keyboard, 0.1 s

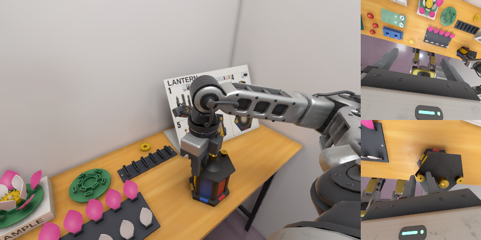R 50 350 304, 0 100 0, 58 1 82, 28. L -336 13 103, 0 100 0, 78 0 63, 110. Base. Camera 482, 0 55 83, 100 0 0

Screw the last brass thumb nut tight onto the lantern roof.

R> x28
